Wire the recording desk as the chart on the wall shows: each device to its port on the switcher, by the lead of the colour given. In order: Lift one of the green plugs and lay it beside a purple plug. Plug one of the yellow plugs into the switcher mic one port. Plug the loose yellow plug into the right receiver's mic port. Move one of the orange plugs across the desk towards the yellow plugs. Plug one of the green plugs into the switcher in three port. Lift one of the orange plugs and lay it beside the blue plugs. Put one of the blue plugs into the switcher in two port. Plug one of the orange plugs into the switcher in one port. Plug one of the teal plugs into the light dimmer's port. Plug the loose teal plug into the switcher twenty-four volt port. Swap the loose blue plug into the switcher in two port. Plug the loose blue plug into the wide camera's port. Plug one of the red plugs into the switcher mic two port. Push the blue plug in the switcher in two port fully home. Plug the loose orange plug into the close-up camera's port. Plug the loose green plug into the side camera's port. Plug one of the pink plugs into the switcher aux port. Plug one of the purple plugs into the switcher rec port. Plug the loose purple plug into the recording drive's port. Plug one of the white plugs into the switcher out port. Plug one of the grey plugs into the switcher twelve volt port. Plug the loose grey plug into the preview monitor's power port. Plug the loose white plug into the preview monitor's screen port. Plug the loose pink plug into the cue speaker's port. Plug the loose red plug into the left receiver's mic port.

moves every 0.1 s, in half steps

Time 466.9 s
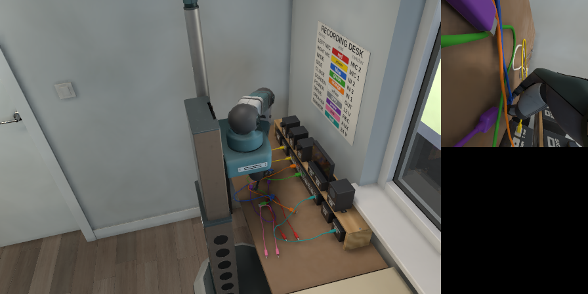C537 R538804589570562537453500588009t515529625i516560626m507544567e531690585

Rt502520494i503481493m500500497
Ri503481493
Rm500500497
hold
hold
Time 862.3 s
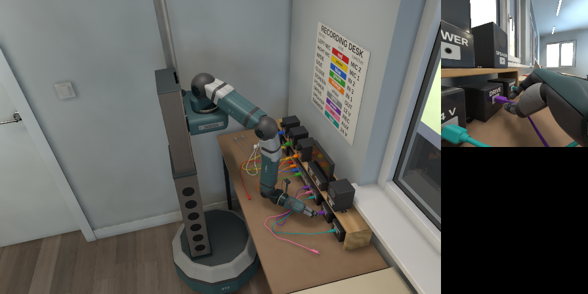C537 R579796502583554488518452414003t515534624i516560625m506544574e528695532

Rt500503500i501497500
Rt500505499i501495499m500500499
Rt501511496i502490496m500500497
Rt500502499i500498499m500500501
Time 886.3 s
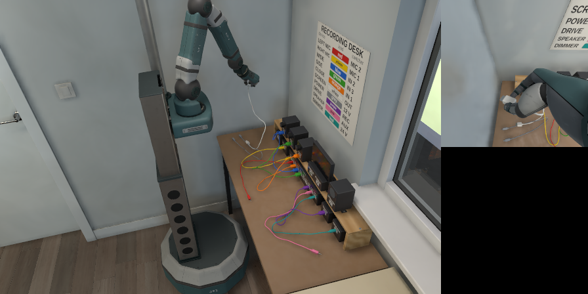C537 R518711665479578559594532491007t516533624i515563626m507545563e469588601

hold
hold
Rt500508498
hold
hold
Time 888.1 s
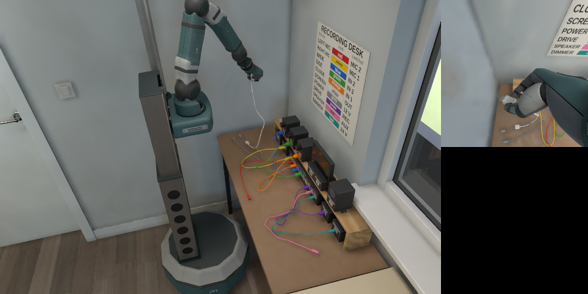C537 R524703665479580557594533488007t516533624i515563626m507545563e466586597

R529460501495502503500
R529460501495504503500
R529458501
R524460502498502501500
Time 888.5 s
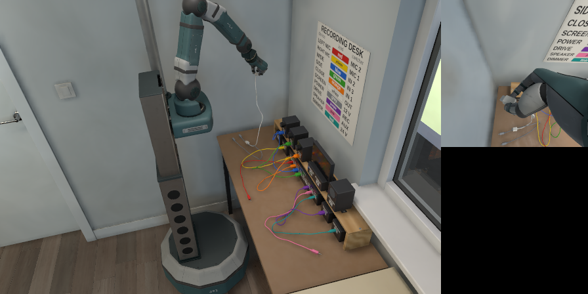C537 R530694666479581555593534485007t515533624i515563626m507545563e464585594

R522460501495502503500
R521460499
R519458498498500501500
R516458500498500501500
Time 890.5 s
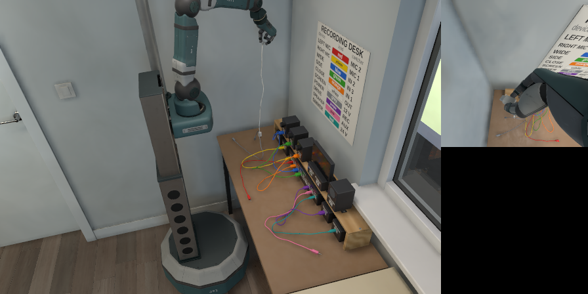C537 R539652665473584546590539482007t516532624i515563626m507545563e458583588

R502468499498498501500
R502480500
hold
hold
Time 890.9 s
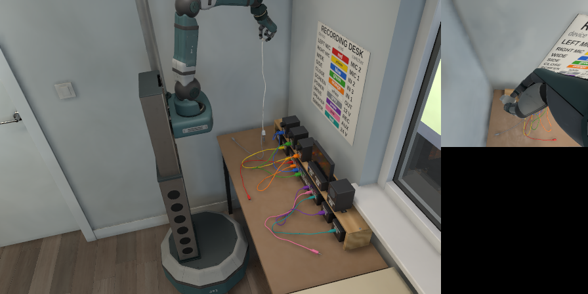C537 R540649665472585545590540482007t516532624i515563625m507545563e458583588

hold
hold
hold
hold
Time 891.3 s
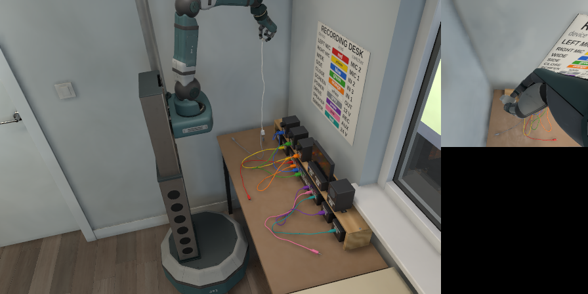C537 R539649665472585545590540482007t516532624i515563625m507545563e458583588

hold
hold
hold
hold
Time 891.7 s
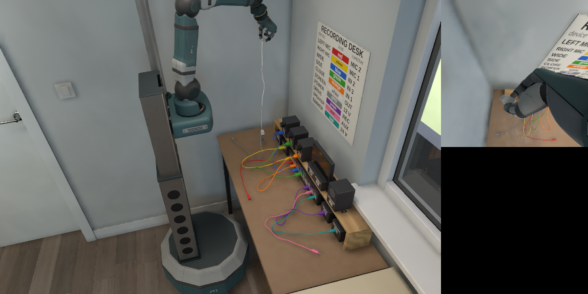C537 R539649665472585545590540482007t516532624i515563625m507545563e458583588

hold
hold
hold
hold
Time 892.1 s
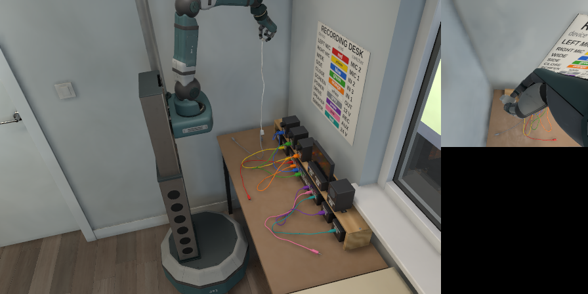C537 R539649665472585545590540482007t516532624i515563625m507545563e458583588

hold
hold
hold
hold
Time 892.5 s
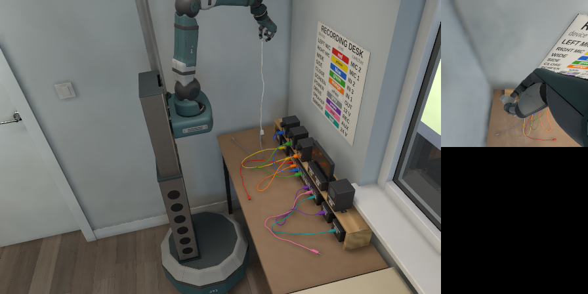C537 R539649665472585545590540482007t516532624i515563625m507545563e458583588

hold
hold
hold
hold
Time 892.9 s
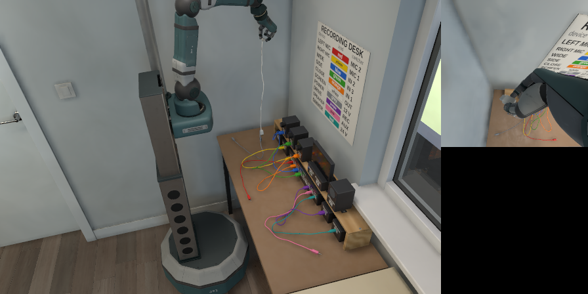C537 R539649665472585545590540482007t516532624i515563625m507545563e458583588

hold
hold
hold
hold
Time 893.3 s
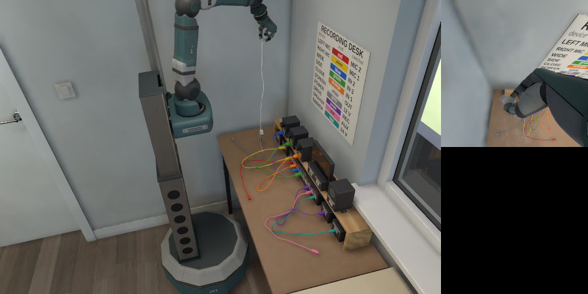C537 R539649665472585545590540482007t516532624i515563625m507545563e458583588

hold
hold
hold
hold
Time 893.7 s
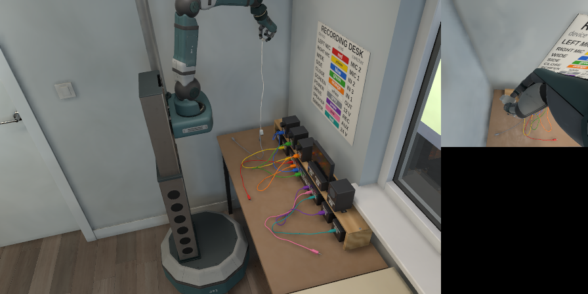C537 R539649665472585545590540482007t516532624i515563625m507545563e458583588

hold
hold
hold
hold
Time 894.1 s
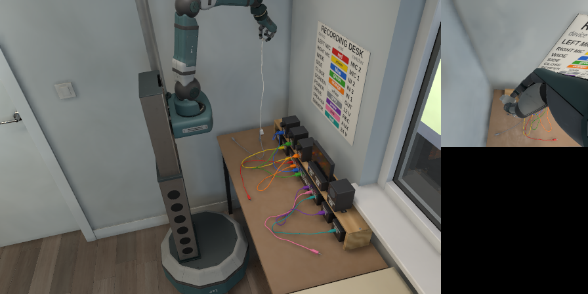C537 R539649665472585545590540482007t516532624i515563625m507545563e458583588

hold
hold
hold
hold
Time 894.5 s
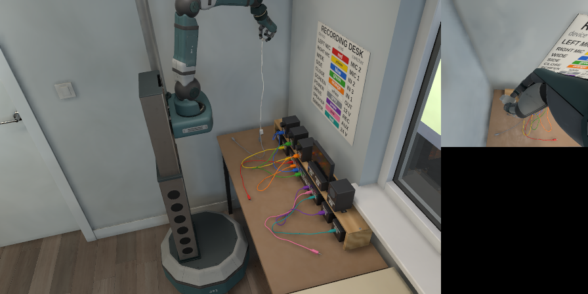C537 R539649665472585545590540482007t516532624i515563625m507545563e458583588

hold
hold
hold
Rt500509498
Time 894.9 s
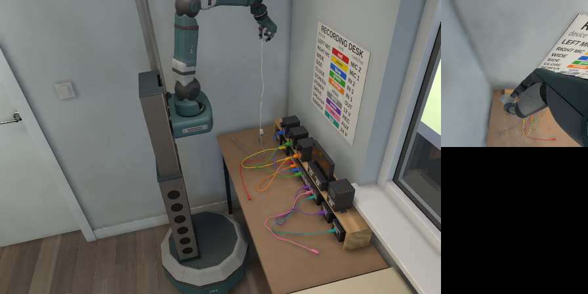C537 R539649665472585545590540482007t516532624i515563625m507545563e458583588

hold
hold
hold
hold
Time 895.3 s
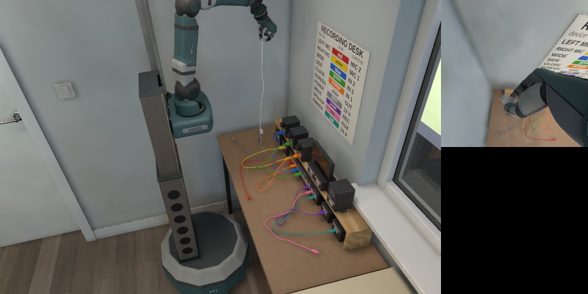C537 R539649665472585545590540482007t516532624i515563625m507545563e458583588

hold
hold
hold
hold
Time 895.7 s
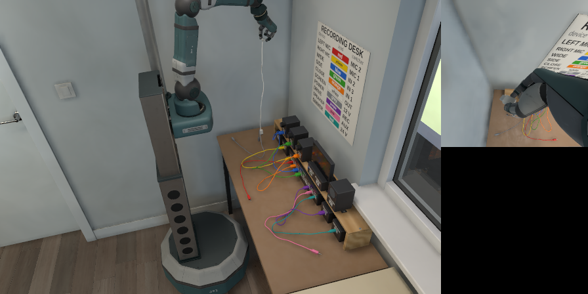C537 R539649665472585545590540482007t515532624i515563625m507545563e458583588

hold
R498516500
R496532499
R496540499
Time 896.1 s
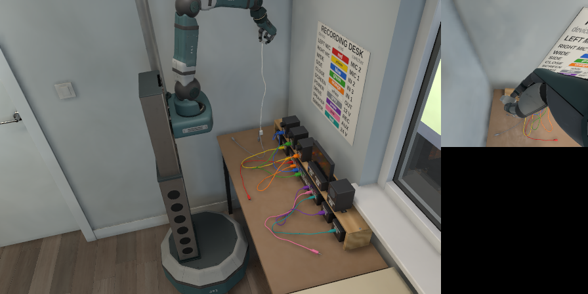C537 R539653665472584545590540482007t515532624i515563625m507545563e459583588

R497540497
R497540497
R496540499
R494540499
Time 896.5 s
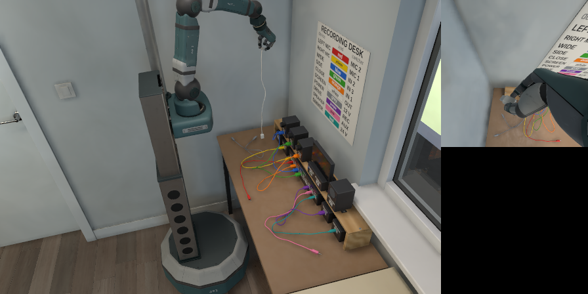C537 R538662664472584545590540482007t515532624i515563625m507545563e459583589

R491538496
R489534495500498500500
R486534497
R484534496500498500500
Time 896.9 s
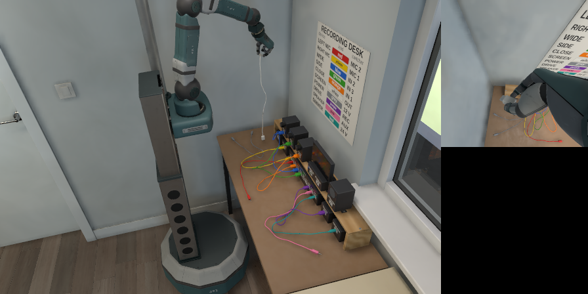C537 R535669664471584545590540483007t515532624i515563625m507545563e460583589

R481532495
R477528495500498500500
R473528492500496500500
R467528492500496500500
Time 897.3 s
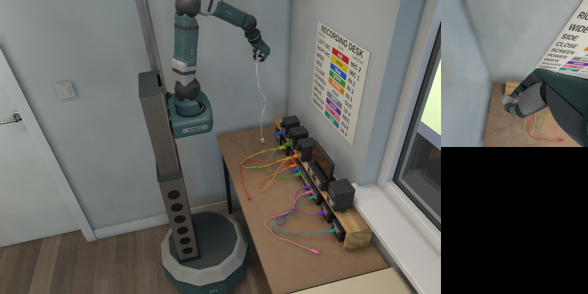C537 R530676663470584545591540485007t515532624i515563625m507545563e458583588

R463526493500496500500
R459524490500494500500
R457522490500494500500
R457522492500494500500
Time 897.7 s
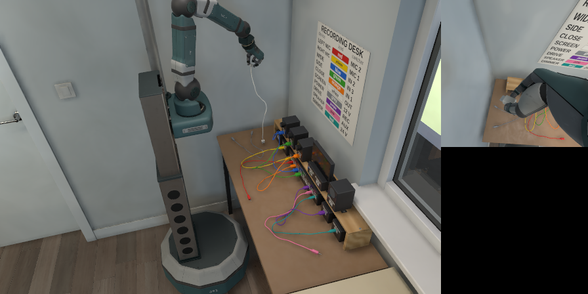C537 R521681661469584544591540489007t515532624i515563625m507545563e455582586

R457524492500494500500t502509498i501492498
R457526492500494502500
R455528491500494502500
R455530491500492500500
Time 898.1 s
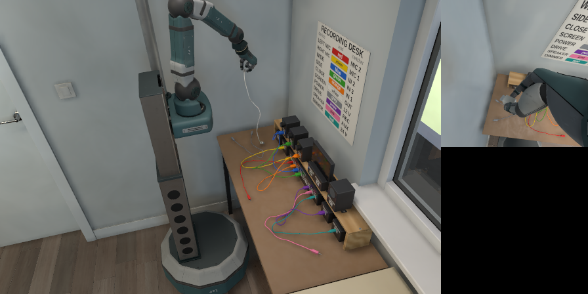C537 R512687659467584542591540493007t516533625i515563625m507545563e452582584

R459530492500492500500
R463528493500494500500
R468524495500496500500
R482514498
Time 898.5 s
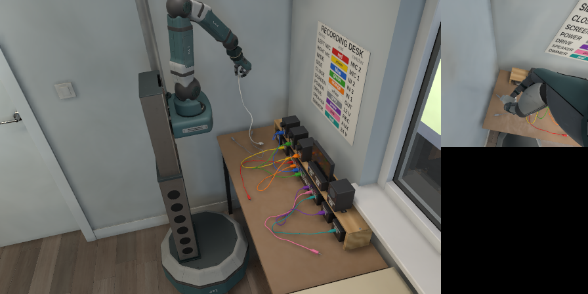C537 R505692657465584541592540497007t516533625i515563625m507545563e451582583

R494504501500498500500
hold
hold
hold
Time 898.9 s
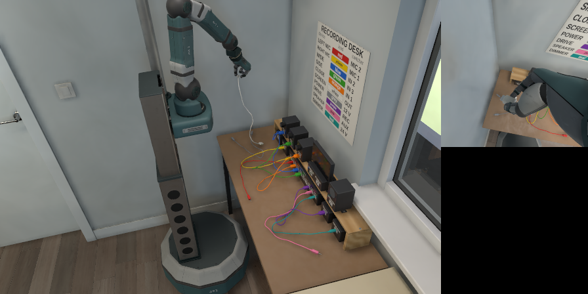C537 R505692657465584540592540497007t516533625i515563625m507545563e451582583

hold
hold
hold
hold
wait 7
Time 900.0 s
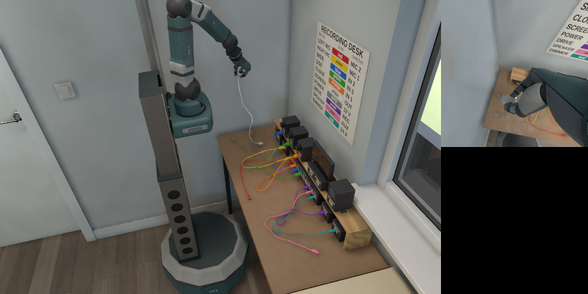C537 R505692657465584540592540497007t516533625i515563625m507545563e451582583

R499478498496498501500
R499456496493496504500
R499442494491494504500t501509497i502490497
R501440496490492506500t500508498i501491498
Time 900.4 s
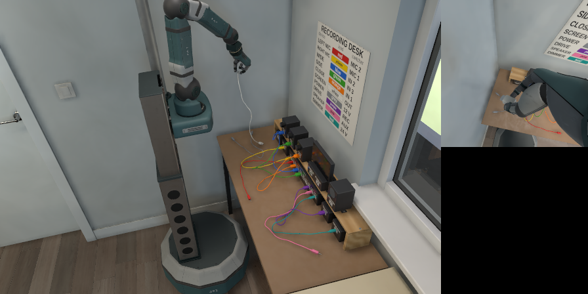C537 R505687656463585537591541497007t516533625i515563625m507545563e448582579

R501440496488492506500
R500442498488492506500t501510497i502489497
R500442498490492506500t501512496i502487496
R501440496490492506500t501510497i501489497
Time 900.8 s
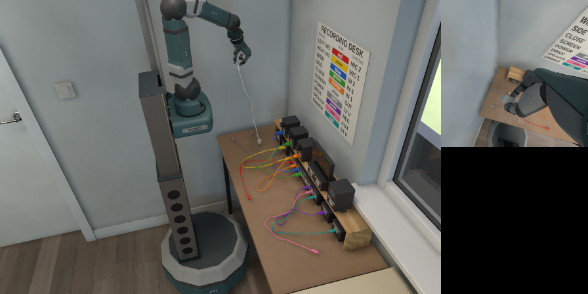C537 R505672655457586527589545500006t516533624i516563626m507545563e446582577

R499440494490492506500t501508498i501491498
R499440494488490506500t502510497i502490497
R502438492486486507500t501511497i502487496
R502438490486482509500t501513496i502486495
